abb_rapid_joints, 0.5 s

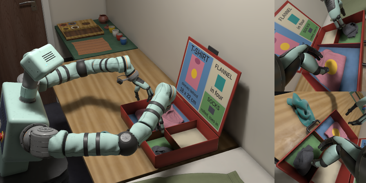R joints 94 47 -48 68 132 -123 -5, 625 -185 907, -1 -40 -92, 1 92 -40, 43, tips 13 12 105, 18 67 105, 4 68 106. L joints 95 43 -49 87 95 -92 54, 638 35 941, 0 0 -100, -82 57 0, 35, tips 13 -16 105, 18 -63 105, 4 -63 105. Torso joints 124. Base. Camera 60 -1360 1882, 31 80 -51, 93 -38 -2
T_ROB_R: MoveAbsJ [93.7,47.5,-47.8,68.3,132.3,-123.3,-5.5], vmax, fine, tool0;
T_ROB_R: g_MoveTo 43.2;
T_ROB_R: Set_thumb [12.7,11.6,104.7];
T_ROB_R: Set_index [18.1,67.2,105.3];
T_ROB_R: Set_middle [3.7,67.6,105.8];
T_ROB_L: MoveAbsJ [95.2,42.8,-49.4,87.0,95.2,-91.6,53.8], vmax, fine, tool0;
T_ROB_L: g_MoveTo 34.7;
T_ROB_L: Set_thumb [13.1,-15.6,104.6];
T_ROB_L: Set_index [17.6,-62.7,105.3];
T_ROB_L: Set_middle [3.6,-63.1,105.3];
Set_torso [123.8];
Set_base [0.0,0.0,0.0];

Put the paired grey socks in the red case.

T_ROB_R: MoveAbsJ [87.5,49.2,-42.8,65.8,132.6,-123.7,-20.5], vmax, fine, tool0;
T_ROB_R: g_MoveTo 46.3;
T_ROB_R: Set_thumb [12.8,10.1,104.7];
T_ROB_R: Set_index [18.1,68.1,105.3];
T_ROB_R: Set_middle [3.7,68.4,105.7];
T_ROB_L: Set_thumb [12.9,-15.7,104.5];
Set_base [0.0,-0.1,0.0];
